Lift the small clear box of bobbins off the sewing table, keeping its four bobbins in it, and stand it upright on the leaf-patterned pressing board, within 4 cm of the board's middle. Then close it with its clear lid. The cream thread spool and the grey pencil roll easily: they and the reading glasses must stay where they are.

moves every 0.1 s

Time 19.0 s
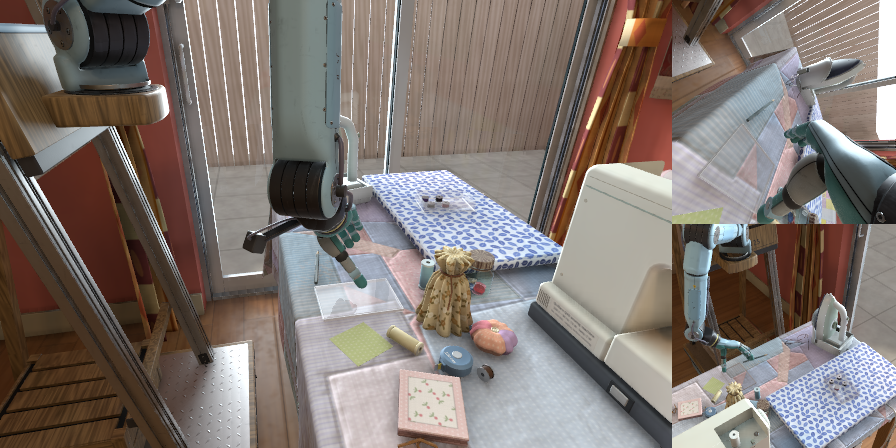C526 R513590390550586510479500598096t515487623i521606624m504607625r488607621l472604602e488452381

hold
hold
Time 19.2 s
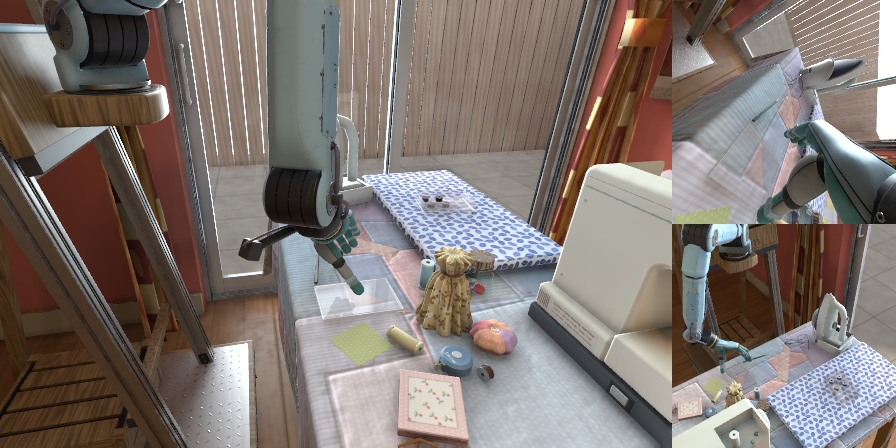C526 R511592388550586510479500598096t515487623i521606624m504607625r488607621l472604602e488454380

hold
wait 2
R499499501m500495501r500499500
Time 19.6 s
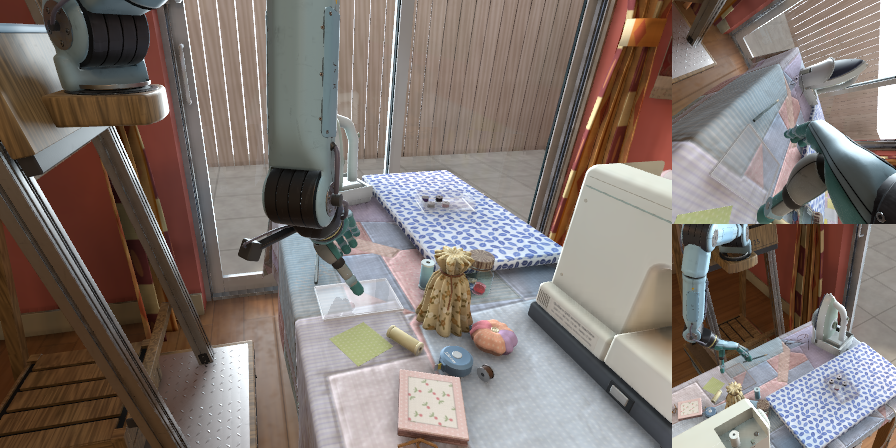C526 R511592388550586510479501598096t515487623i521606624m504606625r488607621l472604602e488454380

Ri498500500m500472497r500482501l500495503
Ri496499500m501446477r500453490l503469506
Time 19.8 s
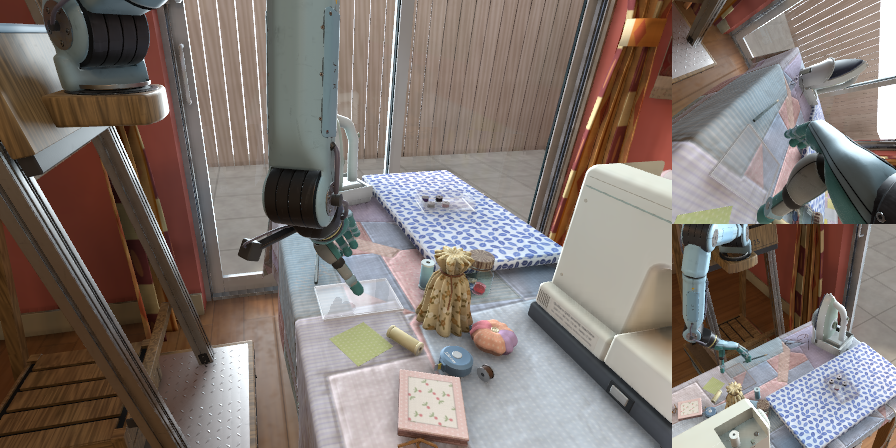C526 R511592388550586510479501598096t515487623i521606624m504598625r488603622l472603603e488454380

Ri495499500m502446459r502437461l507440489
Rm502467455r503454446l507442460
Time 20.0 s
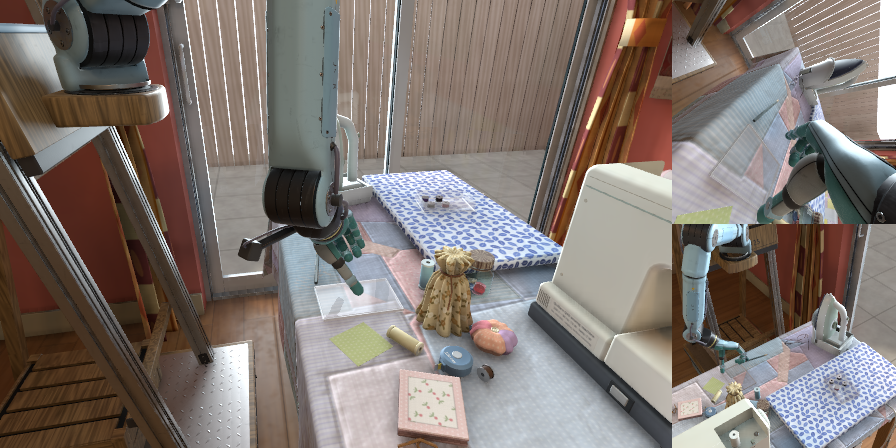C526 R511592388549586510479501598074t515487623i517606624m505549595r489548598l477556603e488454380

Rm501489471r502481457l503468453
Ri499500500m500499489l501494470
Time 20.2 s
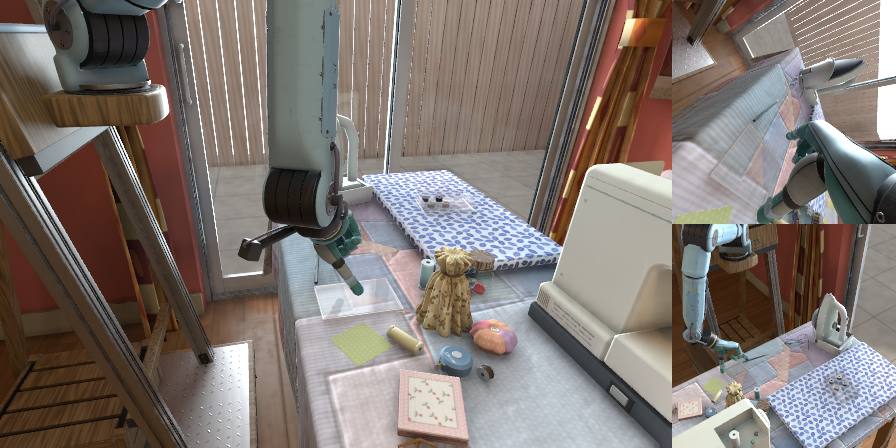C526 R511592388549586510479500598072t515487623i516605624m506544577r490540569l478538566e488454380

Rm500500496l500501491
R500500500r500500498l501500498
R501505500l501500498
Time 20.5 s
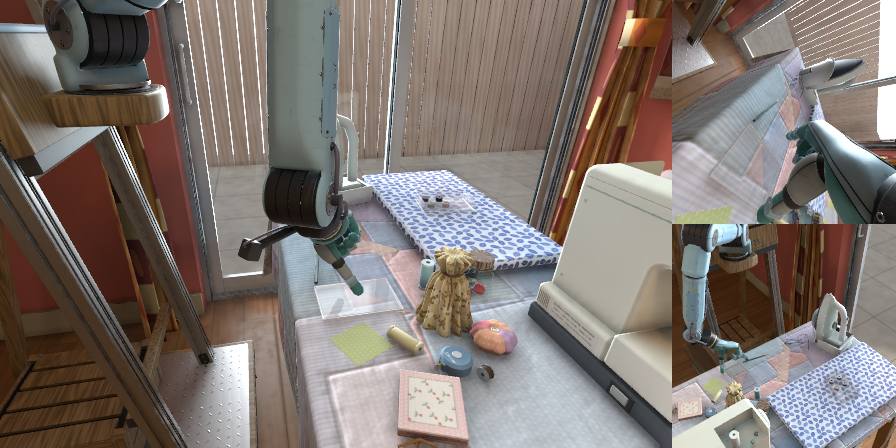C526 R511592388550586510479501598072t515488623i515606624m506544575r490540567l478538562e489454380

R503511501
R506519502l500500498
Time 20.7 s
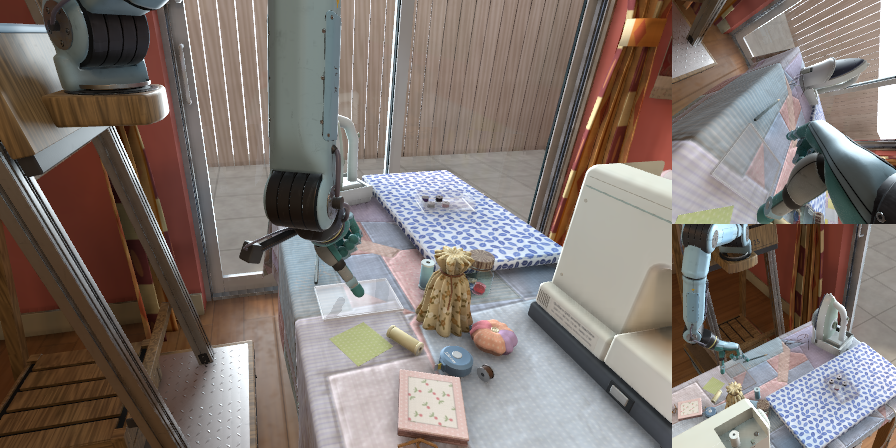C526 R512594388549586510479501598072t515488623i515606624m506544574r490540566l479539561e489456379

R508525502
R508525501l500500499
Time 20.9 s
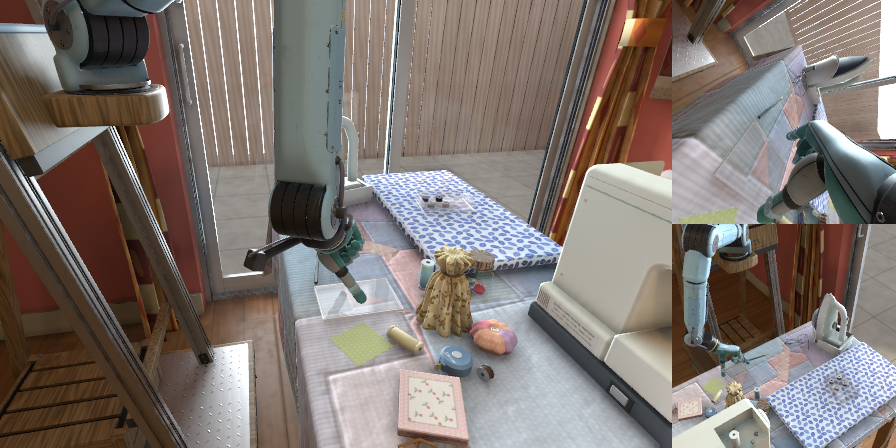C526 R513598388549586510479500598072t515488623i515606624m506544574r490540566l479538560e491459379

R505523501
R503518501
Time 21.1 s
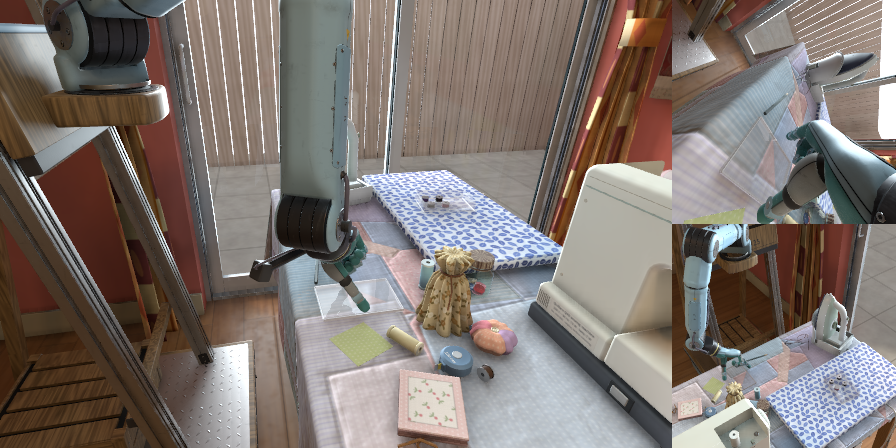C526 R514602388549586510479500598072t515488623i515606624m506544574r490540566l479538560e492463378

R502516501
R501510501500500500500
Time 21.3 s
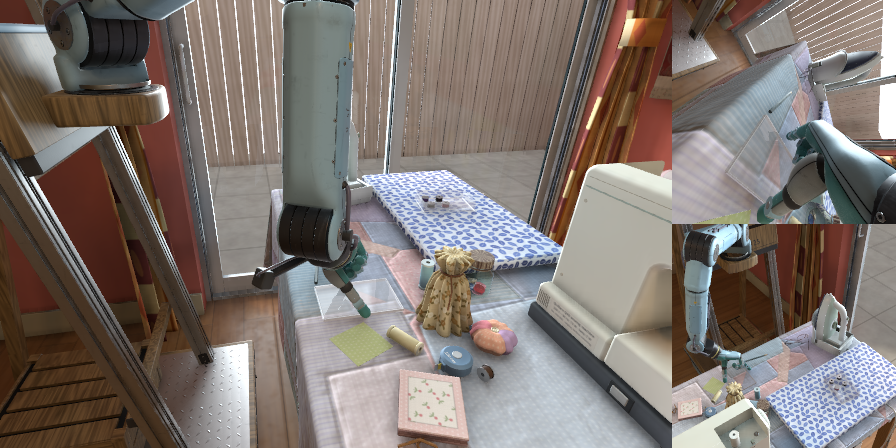C526 R515604388549586510479500598072t515488623i515606624m506544574r490540566l479539560e493466378

hold
R500501501
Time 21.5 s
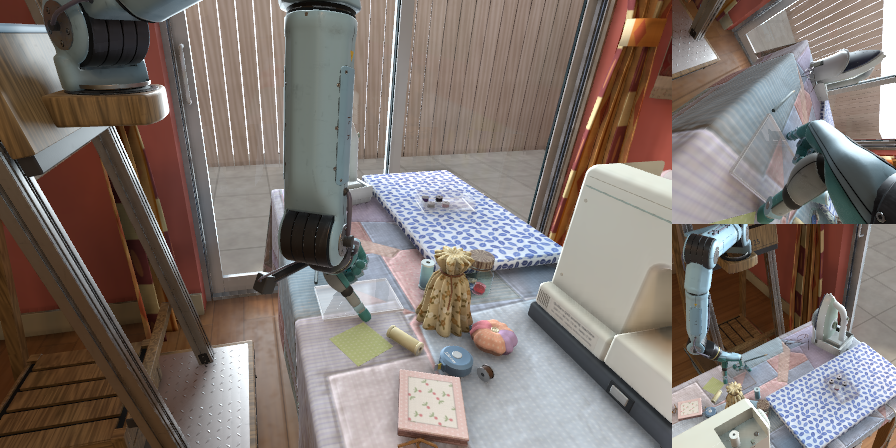C526 R515606388549586510479500598072t515488623i515606624m506544574r490540566l479539560e493467377

hold
hold
hold
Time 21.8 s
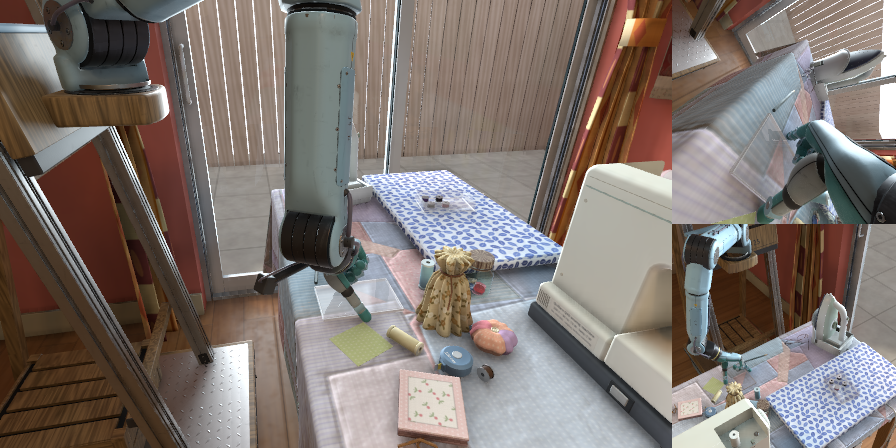C526 R515606388549586510479500598072t515488623i515606624m506544574r490540566l479539560e493467377

hold
R499501500
R499503500
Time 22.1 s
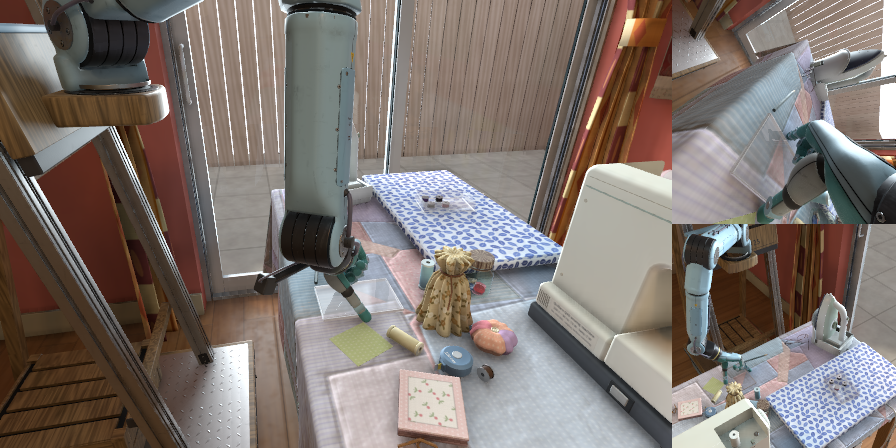C526 R515607388549586510479500598072t515488623i515606624m506544574r490540566l479539560e493468377

R499505500
R499504501t500508502i500497501
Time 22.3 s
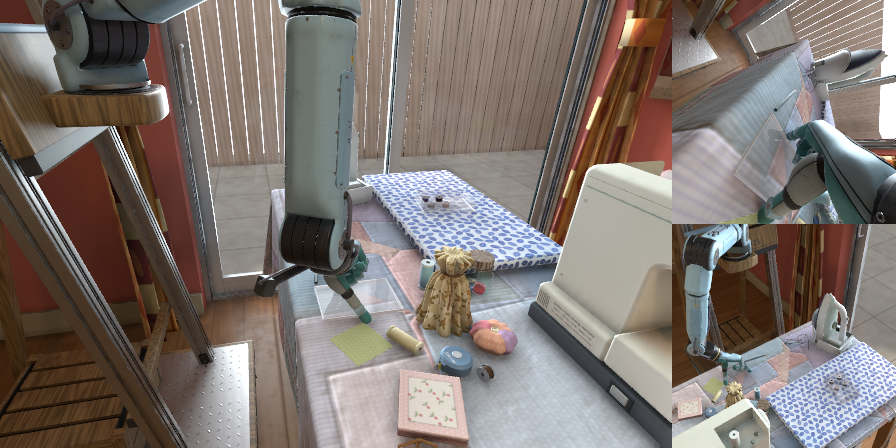C526 R515607388549586510479500598072t514487623i514606624m506544574r490540566l479539560e493468377

R499504501t500510502i500495502
R500505501
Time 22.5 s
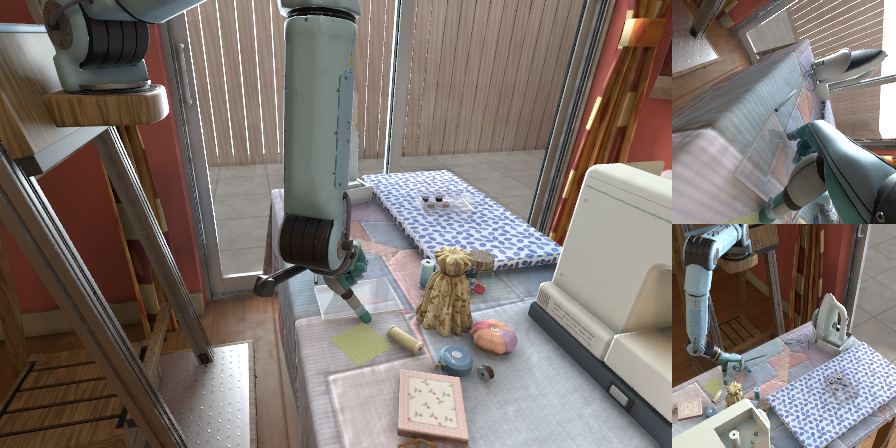C526 R515607388549586510479500598071t513488623i514606623m506544574r490540566l479539560e493468377

R500504501
Rt503510502
Ri502495502
Rt503510502
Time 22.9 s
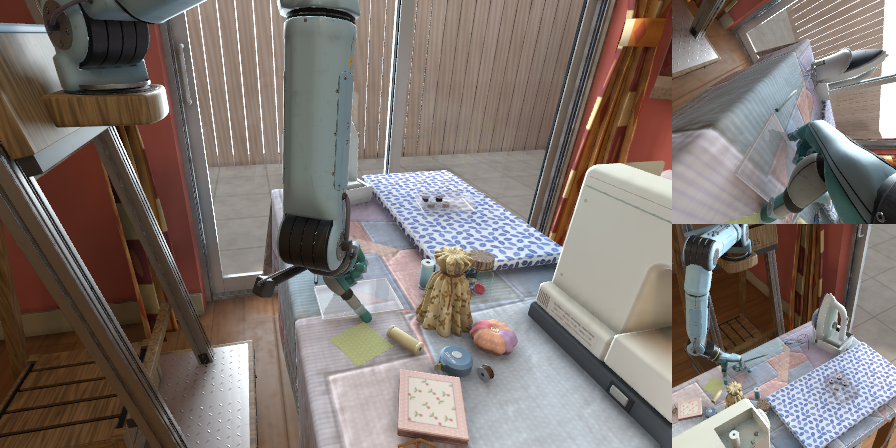C526 R515607388550586510479501598068t512491623i513605623m506544574r490540566l479539560e493469377

R500503502
hold
Rt504508501
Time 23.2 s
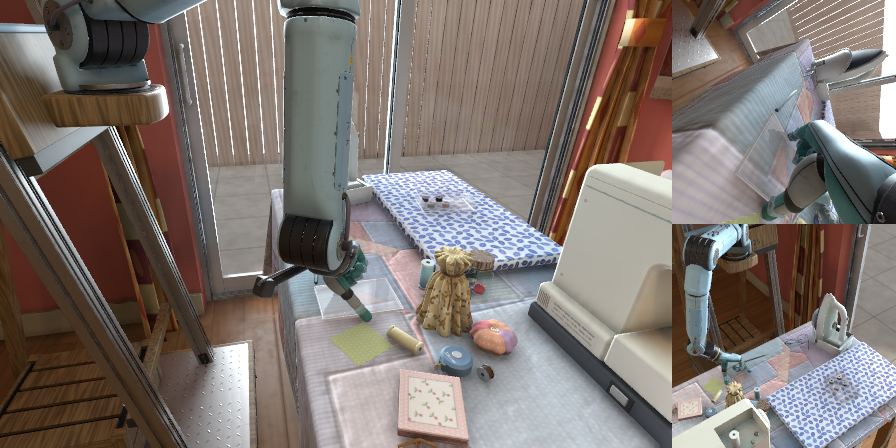C526 R515607388550586510479501598067t511492623i513605624m506544574r490540566l479539560e493469377

Rt504503502i502499501
Rt504508502i502494502m500500498r500500499l500501499
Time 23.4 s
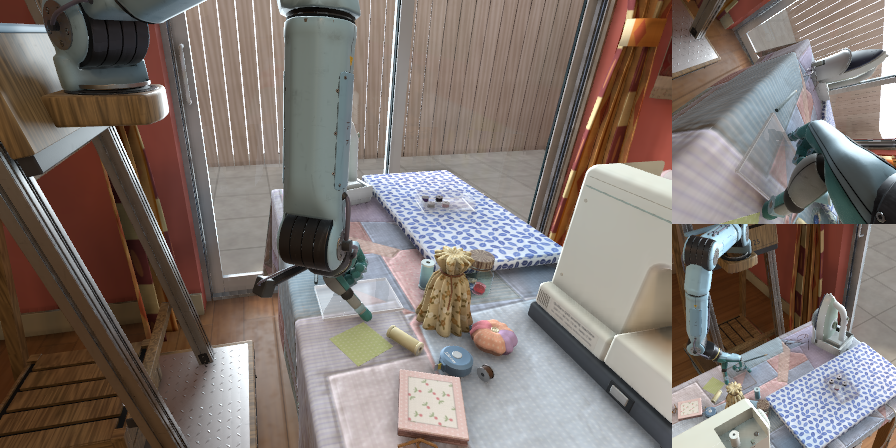C526 R515607388550586510479501598066t511493623i513605624m506544574r490540566l479539560e493469377

Rm500500497r500500497l501500497
Rm500500497l501500497
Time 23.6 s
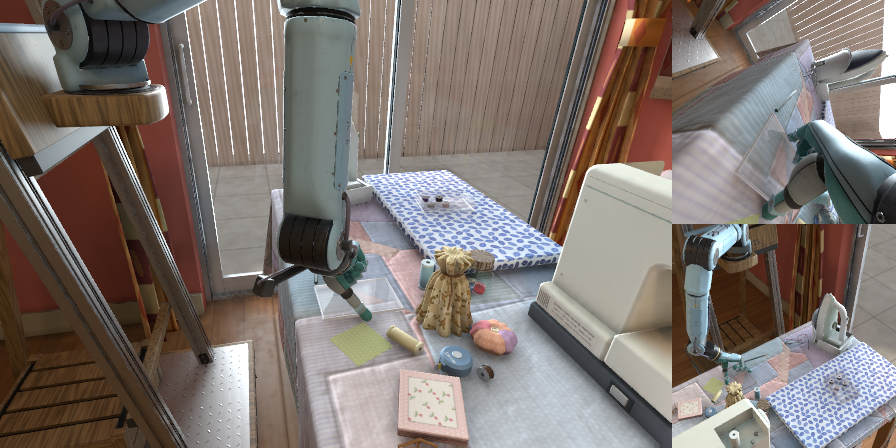C526 R515607388550586510479500598066t511493624i513604624m506544573r490540565l479539559e493469377

Rm500500497r500500497l501500497
hold
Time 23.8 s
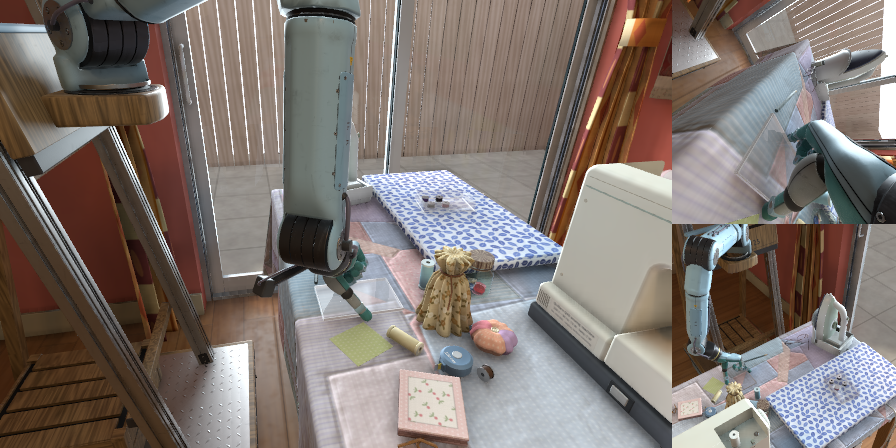C526 R515607388550586510479500598066t511492623i513603624m506544570r490540562l479539556e493469377

Rt504509502m500500497r500501498l500501498
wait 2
R501502501m500500499r500501498l500501499
R501501501
